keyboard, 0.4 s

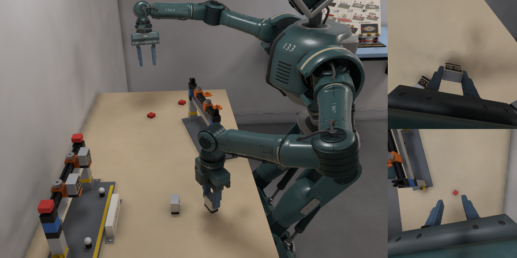R -195 477 1351, 7 97 -25, -96 0 -26, 43. L 44 672 745, 0 100 0, 49 0 -87, 41. Base. Camera 734, -1 51 86, 100 1 0

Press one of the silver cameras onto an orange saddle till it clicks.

L> d37 r46 w85 e4 x10
